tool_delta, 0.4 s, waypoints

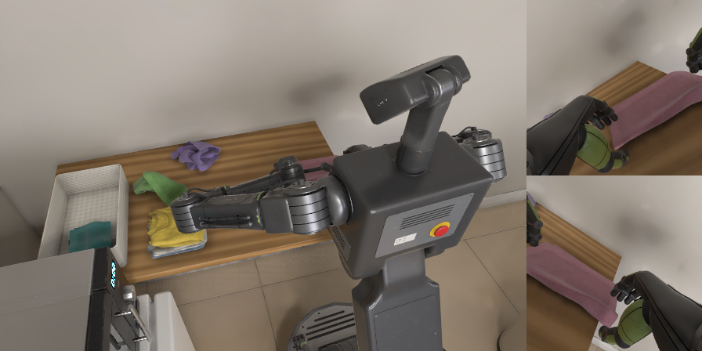R 266 918 946, -20 96 20, -25 -25 94, 52, tips 15 13 124, 21 80 125, 4 80 125, -13 81 122, -28 83 109. L 70 914 901, 9 96 25, 19 23 -95, 52, tips 15 -14 124, 21 -81 125, 4 -80 125, -13 -79 121, -28 -81 109. Base. Camera 1863, -2 71 71, 100 3 0

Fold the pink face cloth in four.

R496520474509499492501t500500500i500499500m500500500r500500500l499500501 L510488473484500523495t500498500i500504500m500502500r500502500l500501500 B500500500
